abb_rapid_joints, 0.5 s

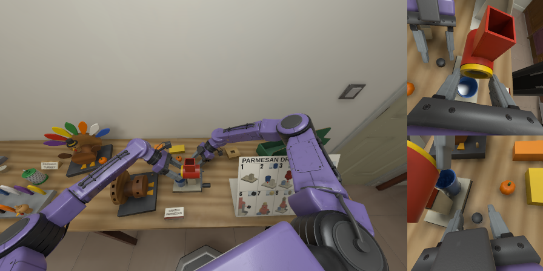R joints 97 41 46 83 -3 -48 -88, 536 -145 903, -1 71 -71, 100 1 0, 52. L joints 68 22 101 77 -42 -85 143, 474 -52 972, -37 -62 -70, -92 36 17, 59. Torso joints 829. Base. Camera 126 -30 1547, 65 -27 -71, -38 -92 0
T_ROB_R: MoveAbsJ [97.1,41.2,45.6,82.7,-2.6,-48.3,-88.3], vmax, fine, tool0;
T_ROB_R: g_MoveTo 52.3;
T_ROB_L: MoveAbsJ [67.9,22.1,100.5,77.4,-41.6,-85.3,143.1], vmax, fine, tool0;
T_ROB_L: g_MoveTo 59.0;
Set_torso [828.7];
Set_base [0.0,0.0,0.0];

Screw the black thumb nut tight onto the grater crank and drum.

T_ROB_R: MoveAbsJ [92.0,39.8,47.1,79.1,-2.0,-47.3,-91.9], vmax, fine, tool0;
T_ROB_L: MoveAbsJ [67.8,22.0,100.4,77.6,-41.8,-85.0,143.3], vmax, fine, tool0;
T_ROB_L: g_MoveTo 49.1;
Set_base [0.1,0.0,0.0];
